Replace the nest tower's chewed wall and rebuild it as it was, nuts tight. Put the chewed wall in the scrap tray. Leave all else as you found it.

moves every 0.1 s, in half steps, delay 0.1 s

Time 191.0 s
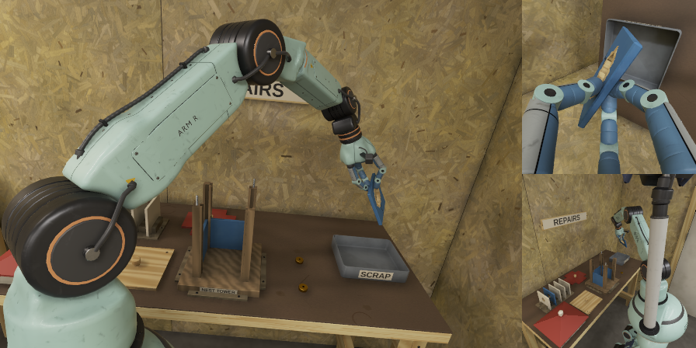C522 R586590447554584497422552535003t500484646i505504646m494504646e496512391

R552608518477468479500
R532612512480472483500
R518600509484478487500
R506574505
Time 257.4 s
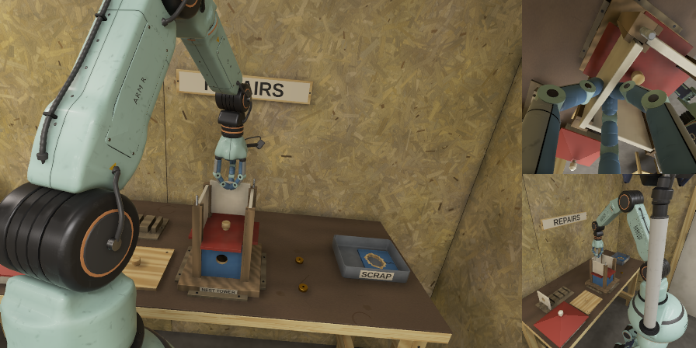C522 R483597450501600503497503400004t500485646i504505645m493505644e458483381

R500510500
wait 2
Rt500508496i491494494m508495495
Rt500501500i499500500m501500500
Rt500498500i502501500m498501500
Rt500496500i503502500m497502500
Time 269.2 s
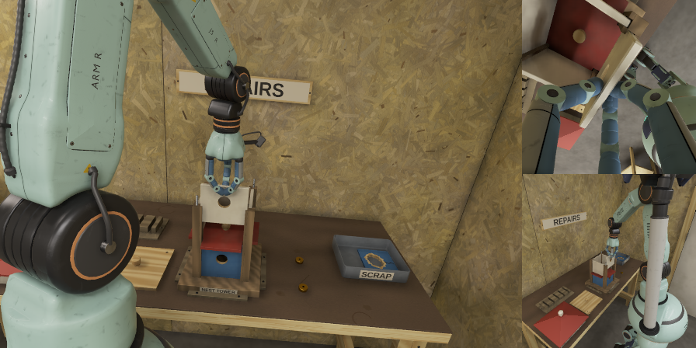C522 R482586417500600504496504400003t500485647i506504645m495504646e451470355

R500558500
R500540500
R500524500
R500510500
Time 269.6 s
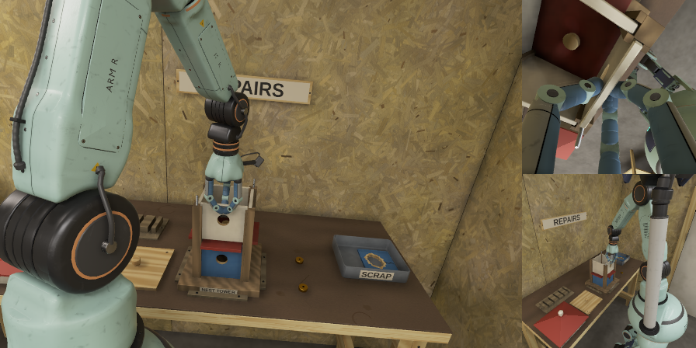C522 R482597417500600504496504400003t500485647i506504645m495504646e453472361

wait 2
R500502500t500509496i491494494m509494494
Rt500501500i499500500m501500500
Rt500498500i502501500m498501500
Rt500496500i503502500m497502500
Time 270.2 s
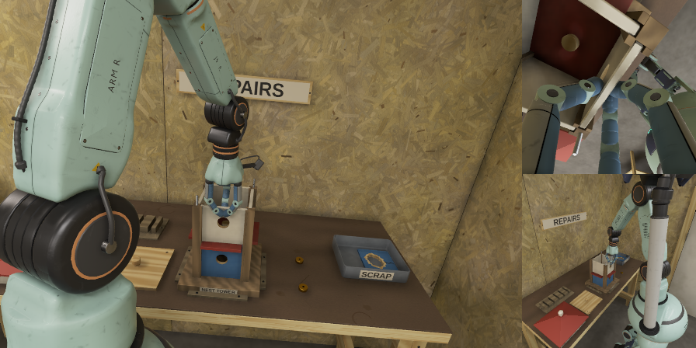C522 R482598416500600504496504400006t500484647i507505646m494505646e453472361

Rt500490499i511505500m488506500
Rt500486499i515507500m483508500
Rt500493500i513506501
Rm492504500
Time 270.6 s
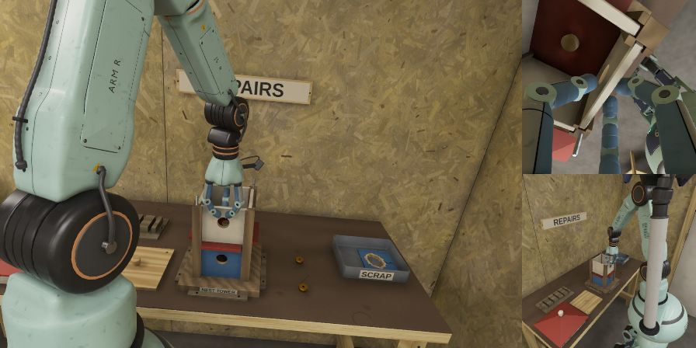C522 R482598416500600504496504400031t500472646i518511646m482511646e454472361

hold
Rt500501500
R500488500
R500468500
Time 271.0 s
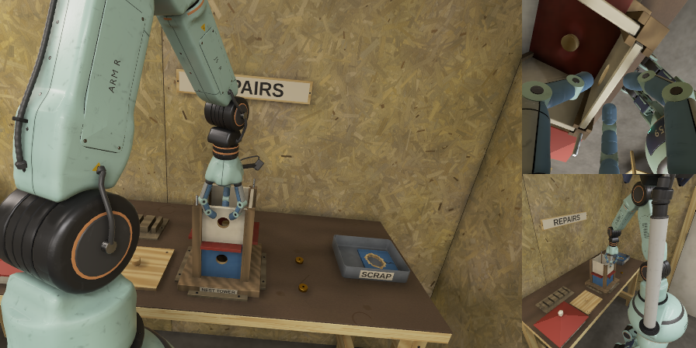C522 R482598416500600504496504400038t500472647i523513646m477514646e453472360

R493442501500496500500
R483418502501486498500
R461412507498472499500
R430422514498460499500
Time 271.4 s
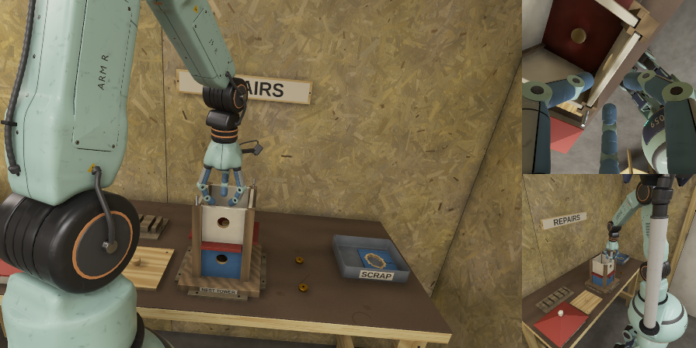C522 R477581417501600505507504400038t500473647i523513646m477514646e448468350

R407446520498454499500
R390470522498452499500
R384498524496450500500
R384522524497450501500
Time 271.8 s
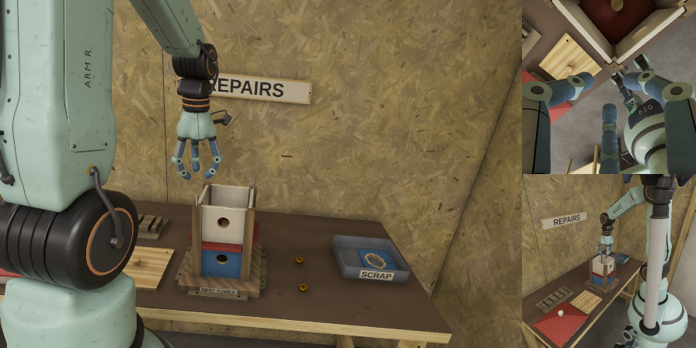C522 R458573421501600504538503408038t500473647i523513646m477514646e444467345

R392546521499450502500
R401568519499450502500
R413584516497450501500
R425598515499450502500
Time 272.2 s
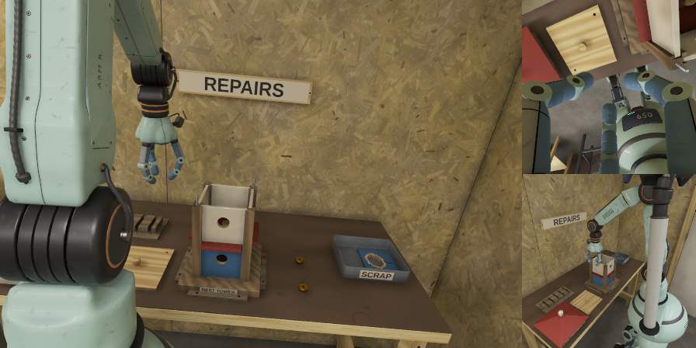C522 R435585425501600502570501428038t500473647i523513646m477514646e442470357

R442608513499450502500
R455616508499448502500
R465618507499450502500
R475624505499450502500
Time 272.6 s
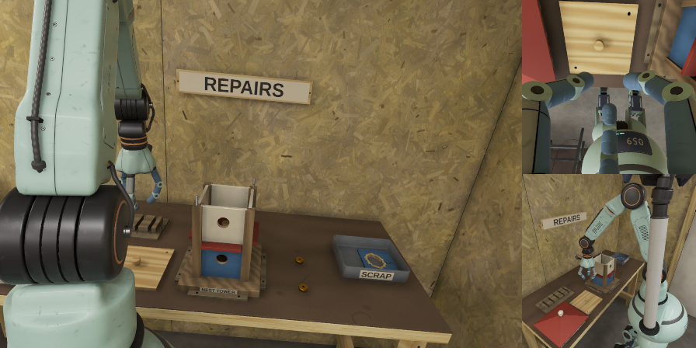C522 R423608427500600500592500460038t500473647i523513646m477514646e436479376

R483622502500452500500
R490616502502458501500
R496598500501468503500
R498572499500484500500
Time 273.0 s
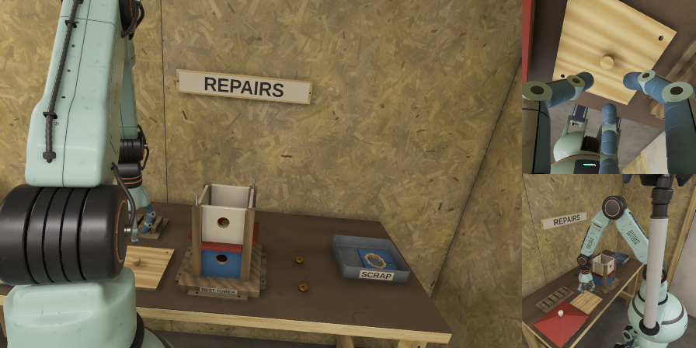C522 R420633428500600500600500492038t500473647i523513646m477514646e431493394

R500542500500494500500
R500516500
hold
R501500498
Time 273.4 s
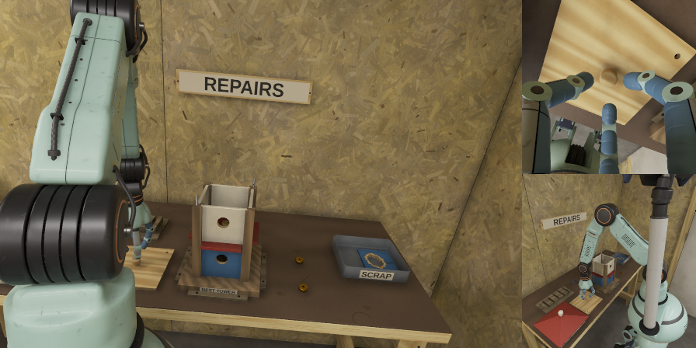C522 R420641428500600500600500498038t500473647i523513646m477514646e430497398

hold
R500508500
R499518497502500501500
R499526497
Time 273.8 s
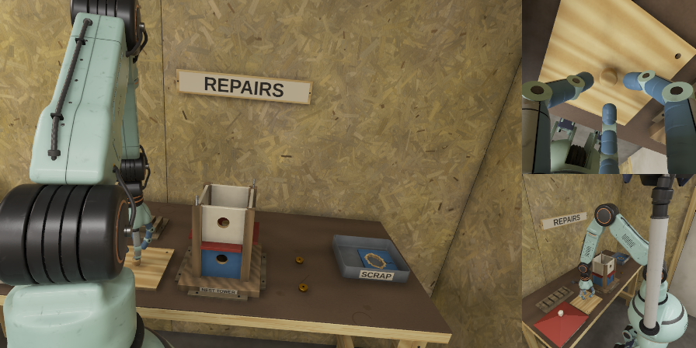C522 R420642428500600500600500498038t500473647i523513646m477514646e430499399

R498532499
R500530500
R500522500
R500516500
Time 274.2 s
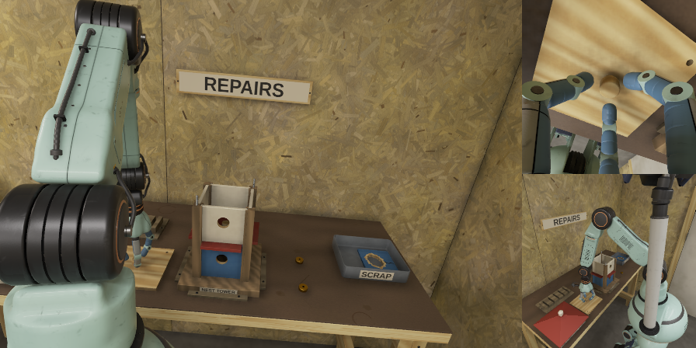C522 R419649428499600500600501498038t500473647i523513646m477514646e429503403

R500506500
hold
hold
hold
Rt500505500i496498500m503498500
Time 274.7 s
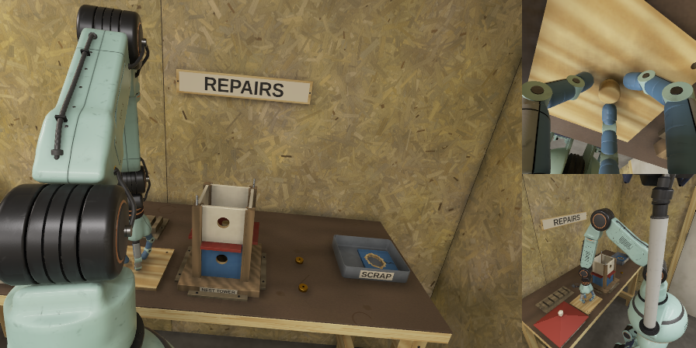C522 R419650428499600500600501498038t500473647i523513646m477514646e429504403

hold
Rt500505500i496498500m503498500
Rt500505500i496498500m503498500
Rt500505500i496498500m503498500
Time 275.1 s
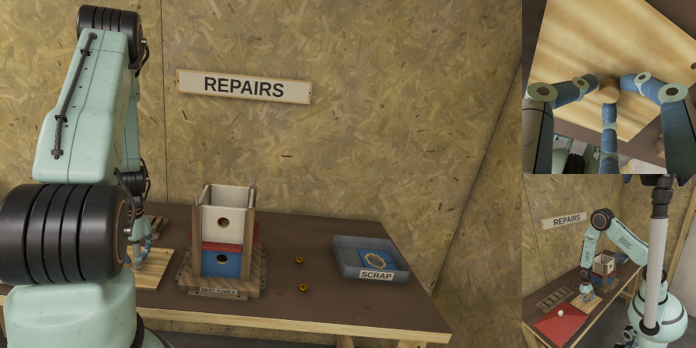C522 R419650428499600500600501498028t500479647i519511646m480512646e429504403

Rt500505500i496498500m503498500
Rt500505500i496497500m503498500
Rt500500499i500500499m503498501
Rt500499499i501500499m503498500
Rm502499500
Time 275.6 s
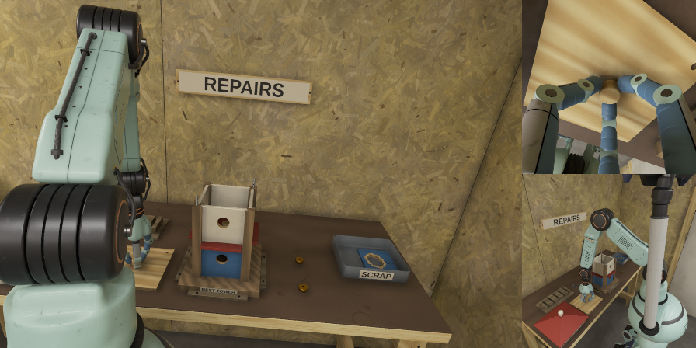C522 R419650428499600500600501498022t500482647i517510647m483510647e429504403

Rt500507498i491495497m506496497
Rt500512496i486492494m511494494
R500488500t500510497i488493495m509494495
R500468500t500510496i487492494m511493494
